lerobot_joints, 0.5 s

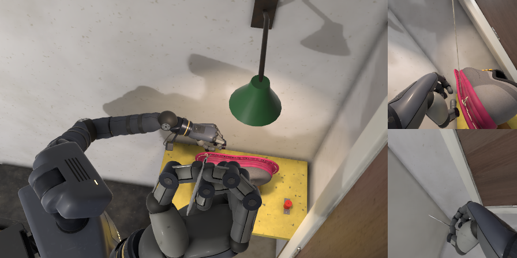R joints 152 29 -32 64 33 -64 148, 207 -321 1212, 20 41 89, 80 -59 9, 0, tips 17 39 107, 19 51 109, 7 44 67, -10 41 60, -21 40 54. L joints 24 43 -28 106 67 -35 -14, 587 152 209, 39 -39 -83, -65 53 -55, 5, tips 17 -33 107, 18 -62 108, 7 -43 74, -10 -40 66, -21 -39 60. Torso joints 768. Base. Camera 119 -448 1487, 28 47 -83, 87 -50 1
{"right_j1.pos": 151.7, "right_j2.pos": 29.4, "right_j3.pos": -32.3, "right_j4.pos": 63.6, "right_j5.pos": 33.3, "right_j6.pos": -63.5, "right_j7.pos": 147.9, "right_grip.pos": 0, "right_thumb_x.pos": 16.8, "right_thumb_y.pos": 39.1, "right_thumb_z.pos": 106.5, "right_index_x.pos": 19.1, "right_index_y.pos": 50.6, "right_index_z.pos": 108.5, "right_middle_x.pos": 6.7, "right_middle_y.pos": 43.8, "right_middle_z.pos": 67.4, "right_ring_x.pos": -9.8, "right_ring_y.pos": 41.2, "right_ring_z.pos": 60.2, "right_little_x.pos": -21.2, "right_little_y.pos": 40.5, "right_little_z.pos": 54.4, "left_j1.pos": 24.4, "left_j2.pos": 43.0, "left_j3.pos": -28.2, "left_j4.pos": 105.6, "left_j5.pos": 66.6, "left_j6.pos": -35.4, "left_j7.pos": -14.1, "left_grip.pos": 5, "left_thumb_x.pos": 17.4, "left_thumb_y.pos": -32.5, "left_thumb_z.pos": 106.5, "left_index_x.pos": 18.0, "left_index_y.pos": -61.9, "left_index_z.pos": 108.3, "left_middle_x.pos": 6.7, "left_middle_y.pos": -43.3, "left_middle_z.pos": 73.7, "left_ring_x.pos": -9.9, "left_ring_y.pos": -40.1, "left_ring_z.pos": 65.7, "left_little_x.pos": -21.5, "left_little_y.pos": -38.8, "left_little_z.pos": 59.6, "t1.pos": 767.7, "forward.pos": 0.0, "left.pos": 0.0, "turn_left.pos": 0.0}

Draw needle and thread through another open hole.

{"right_j1.pos": 152.2, "right_j2.pos": 28.4, "right_j3.pos": -32.3, "right_j4.pos": 61.8, "right_j5.pos": 31.3, "right_j6.pos": -61.9, "right_j7.pos": 149.4, "right_grip.pos": 0, "right_thumb_x.pos": 18.8, "right_thumb_y.pos": 46.0, "right_thumb_z.pos": 102.6, "right_index_x.pos": 21.1, "right_index_y.pos": 43.5, "right_index_z.pos": 103.6, "right_middle_x.pos": 6.6, "right_middle_y.pos": 43.9, "right_middle_z.pos": 67.1, "right_ring_x.pos": -9.8, "right_ring_y.pos": 41.9, "right_ring_z.pos": 59.1, "right_little_x.pos": -20.8, "right_little_y.pos": 40.7, "right_little_z.pos": 53.9, "left_j1.pos": 24.4, "left_j2.pos": 43.1, "left_j3.pos": -28.2, "left_j4.pos": 105.6, "left_j5.pos": 66.6, "left_j6.pos": -35.4, "left_j7.pos": -14.1, "left_grip.pos": 5, "left_thumb_x.pos": 17.4, "left_thumb_y.pos": -31.9, "left_thumb_z.pos": 106.8, "left_index_x.pos": 18.0, "left_index_y.pos": -62.0, "left_index_z.pos": 108.2, "left_middle_x.pos": 6.6, "left_middle_y.pos": -43.9, "left_middle_z.pos": 73.5, "left_ring_x.pos": -9.9, "left_ring_y.pos": -40.1, "left_ring_z.pos": 65.1, "left_little_x.pos": -21.0, "left_little_y.pos": -38.9, "left_little_z.pos": 59.3, "t1.pos": 767.7, "forward.pos": 0.0, "left.pos": 0.0, "turn_left.pos": 0.0}
